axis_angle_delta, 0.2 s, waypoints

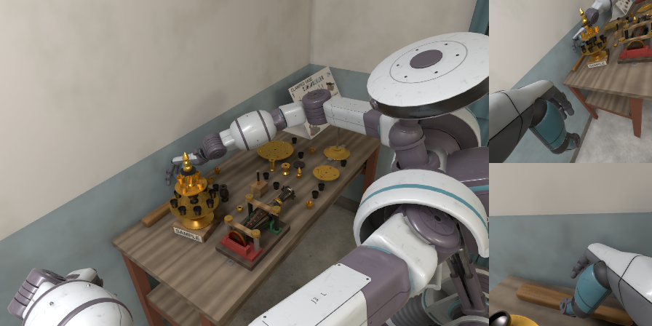R 969 -114 100, 17 55 -82, 97 -22 6, 33, tips 21 21 153, 21 95 155, 9 54 93. L 744 499 203, 0 0 -100, -64 76 0, 43, tips 21 -26 153, 30 -89 155, 5 -90 155. Base. Camera 113 775 983, 41 -72 -56, -89 -45 -7

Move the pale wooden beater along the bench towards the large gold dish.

right position: 0.0 0.1 -1.3; gripper: 3.2; thumb: 0.0 0.0 0.0; index: 0.0 0.0 0.0; middle: 0.0 0.0 0.0
left position: 0.0 0.0 0.0; gripper: 4.3; thumb: 0.0 0.0 0.0; index: 0.0 0.0 0.0; middle: 0.0 0.0 0.0
